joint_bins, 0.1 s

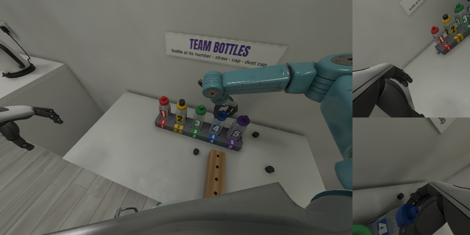R joints 95 42 -107 108 69 -107 155, 445 -292 188, 0 0 -100, 3 -100 0, 43, tips 10 17 124, 23 74 125, 4 76 125. L joints 113 96 -104 125 88 -58 5, 398 373 293, 0 0 -100, -90 43 0, 85, tips 15 3 124, 21 -97 125, 4 -97 125. Torso joints 353. Base. Camera 128 -13 622, 61 -11 -79, -18 -98 0

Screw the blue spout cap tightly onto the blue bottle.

131 125 124 122 137 129 136 74 129 128 128 128 128 128 128 128 128 128 128 128 128 128 128 128 224 128 128 128 128 128 128 128 128 128 127 128 128 128
